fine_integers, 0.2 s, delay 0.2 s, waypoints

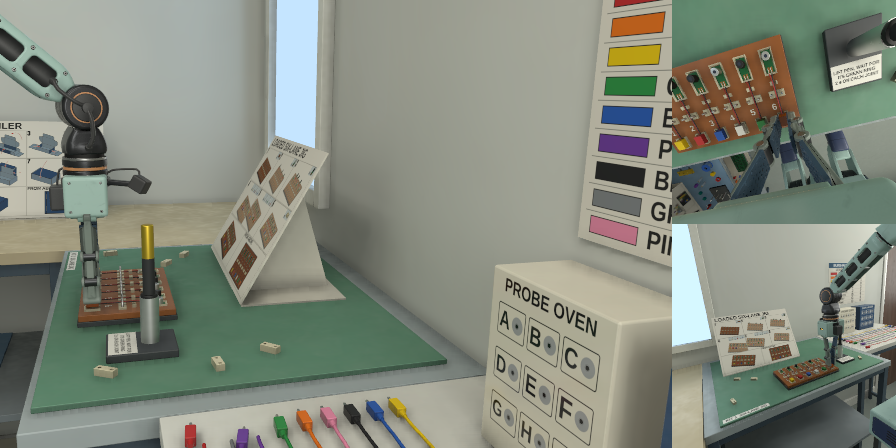R 361 66 62, 1 0 -100, 0 -100 0, 13. Base. Camera 396 -974 374, 33 92 -20, 94 -33 3
36109,6626,6220,-31400,27,-109,1287,0,0,0

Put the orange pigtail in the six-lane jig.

36132,6613,5727,-31376,-112,33,701,1,-2,0
